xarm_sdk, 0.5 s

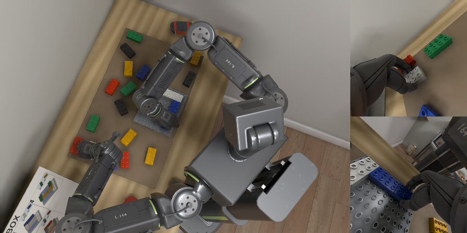R 302 -7 37, 0 0 -100, -94 -35 0, 27, tips 13 19 104, 19 58 105, 6 58 105, -9 36 47, -18 35 43. L 440 277 28, 0 0 -100, -91 -42 0, 27, tips 13 -19 104, 20 -58 105, 5 -59 105, -8 -34 47, -18 -35 43. Base. Camera 137 322 1346, 12 -27 -96, -73 -67 10
right.set_servo_cartesian([302.1, -7.3, 36.6, 179.8, -0.2, -69.8])
right.set_gripper_position(282)
right.move_thumb(13.1, 18.6, 104.0)
right.move_index(19.4, 58.0, 105.3)
right.move_middle(5.5, 57.7, 104.9)
right.move_ring(-8.8, 35.7, 46.8)
right.move_little(-18.3, 35.4, 43.0)
left.set_servo_cartesian([440.5, 277.3, 28.1, 180.0, -0.2, -65.3])
left.set_gripper_position(284)
left.move_thumb(12.7, -18.9, 104.4)
left.move_index(20.0, -58.1, 105.3)
left.move_middle(5.5, -58.6, 104.9)
left.move_ring(-8.1, -34.5, 47.4)
left.move_little(-18.4, -35.0, 42.7)
base.move(0.0, 0.0, 0.0)

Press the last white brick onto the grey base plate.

right.set_servo_cartesian([302.1, -6.9, 22.5, 179.8, -0.2, -69.8])
right.set_gripper_position(108)
right.move_thumb(18.6, 61.5, 82.0)
right.move_index(17.1, 35.2, 96.3)
right.move_middle(4.4, 36.0, 94.8)
right.move_ring(-8.8, 35.7, 47.8)
right.move_little(-18.4, 34.9, 42.4)
left.set_servo_cartesian([440.7, 277.4, 27.9, 180.0, -0.2, -65.3])
left.set_gripper_position(128)
left.move_thumb(13.9, -33.3, 100.3)
left.move_index(19.0, -49.6, 103.4)
left.move_middle(5.2, -52.5, 103.1)
left.move_ring(-8.2, -34.6, 47.3)
left.move_little(-18.1, -35.1, 42.4)
